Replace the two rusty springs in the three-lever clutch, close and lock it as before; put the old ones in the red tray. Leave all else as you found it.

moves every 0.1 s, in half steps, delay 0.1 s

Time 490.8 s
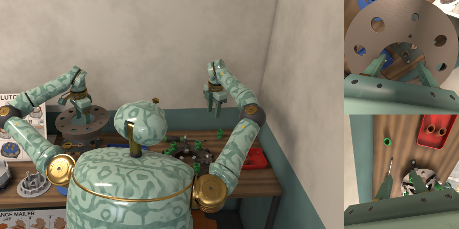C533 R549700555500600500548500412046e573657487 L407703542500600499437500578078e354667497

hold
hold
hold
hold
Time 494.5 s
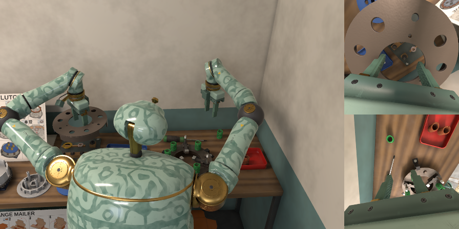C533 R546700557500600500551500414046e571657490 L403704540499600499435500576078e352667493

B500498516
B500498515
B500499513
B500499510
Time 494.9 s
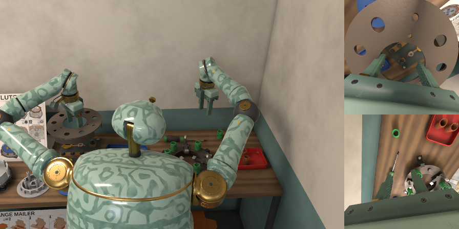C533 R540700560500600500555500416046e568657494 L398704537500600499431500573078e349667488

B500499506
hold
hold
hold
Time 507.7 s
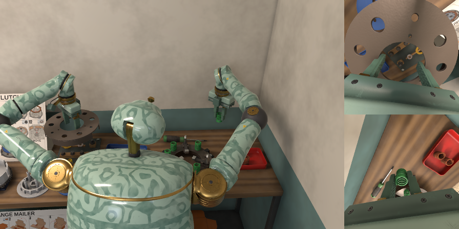C533 R557711560500600500580500440028e576663493 L396705535500600499430500571078e347668485

R448498380498416501500
R448498380498416501500
R449500384498418501500
R459516408498436501500
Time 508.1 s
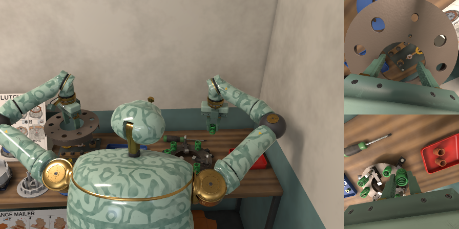C533 R546710536500600500600500497028e589662480 L396705535500600499430500571078e347668485

R473536437498458501500
R485534467498478501500
hold
hold
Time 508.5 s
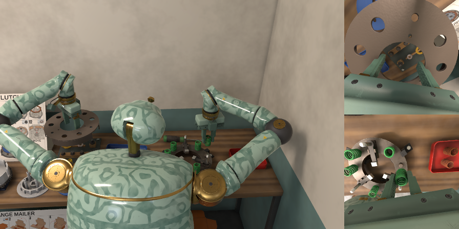C533 R541716525500600499597500524028e593664475 L396705535500600499430500571078e347668485

R501498496501500502500
hold
hold
hold
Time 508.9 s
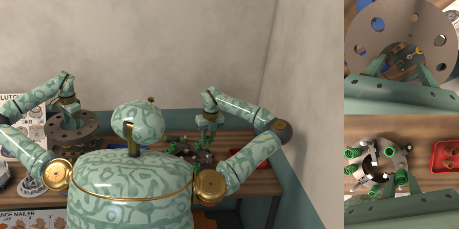C533 R541716525499600499597501524028e594664475 L396705535500600499430500571078e347668485

hold
hold
hold
hold
hold
hold
hold
hold
hold
R501498497
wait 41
R501502497
R499520498
R499540498
R500550500500500500500
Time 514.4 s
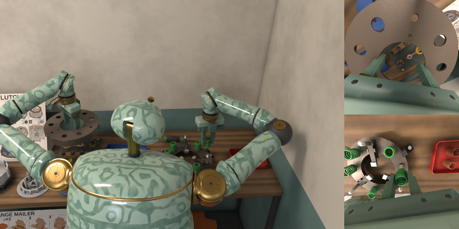C533 R541719525499600499597501524028e594665475 L396705535500600499430500571078e347668485

R501550497
R501538497
R501524497500500500500
R501516497
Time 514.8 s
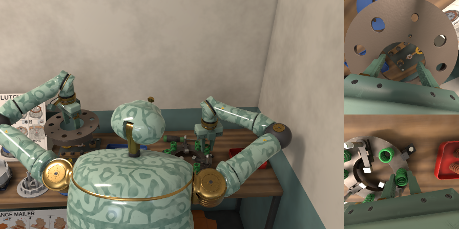C533 R541728525500600499597501524028e595670477 L396705535500600499430500571078e347668485

R501514497
R501514497
R501514497
hold
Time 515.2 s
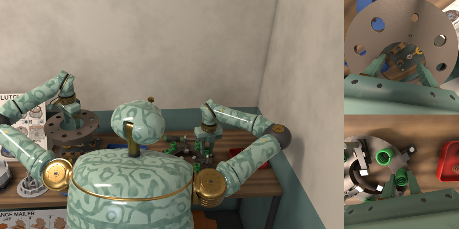C533 R541732525500600498597501524028e595672477 L396705535500600499430500571078e347668485

R501502497
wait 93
R501498497
hold
hold
hold
R501498497502500499518
hold
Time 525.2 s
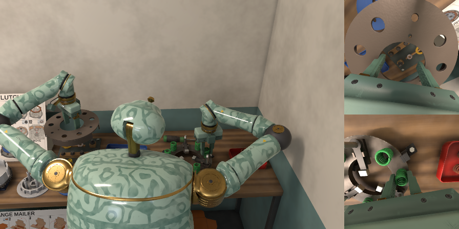C533 R541732525500600498597501524028e595672477 L396705535500600499430500571078e347668485

R501498497500500500500
hold
hold
R499470498 L515490495
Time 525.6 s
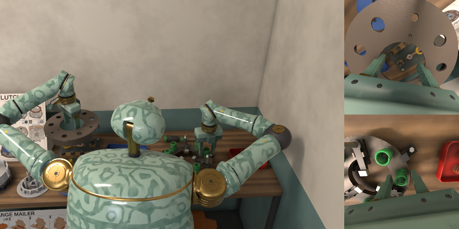C533 R541732525500600499597500524046e595672477 L396705535500600499430500571078e347668485

R499426498 L537490492
R515398506 L561490488
R535400518 L578492487500502500500
R560424537 L590492485500504500500
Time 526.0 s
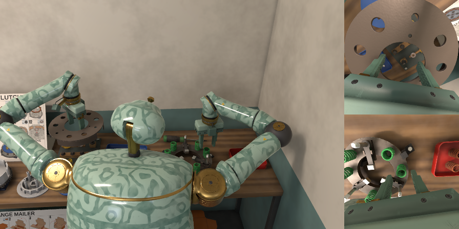C533 R542720526500600499597500524046e594667476 L403705534500600500430500571078e350667489

R584450552 L598494485500506500500
R600468560 L602494484500508500500
R604474561501500497500 L602494484
R605474563 L602494484500506500500
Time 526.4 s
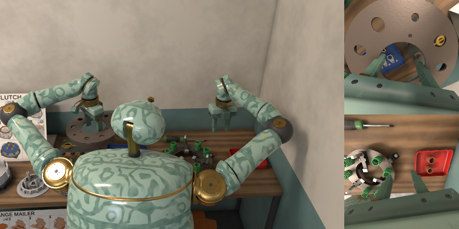C533 R558708536499600498597501524046e593662474 L423706532499600499432500573078e360664499

R603474563 L602494484500506500500
R603474563 L602494484500506500500
R603476563503500497500 L602494484500506500500
R578480546 L602494484501508497500
